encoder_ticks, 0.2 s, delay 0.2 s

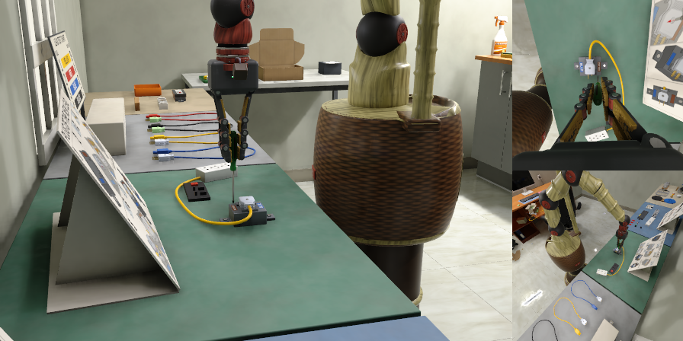R joints -46 11 34 92 0 42 123, 411 398 143, 1 1 -100, 97 23 1, 16. Torso joints 241. Base. Camera 377 1470 419, -1 -96 -29, -100 1 -1
1521,2172,2438,3096,2045,2523,3447,16,241,0,0,2048

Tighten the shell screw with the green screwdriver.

1514,2157,2420,3095,2044,2565,3077,7,241,0,0,2048
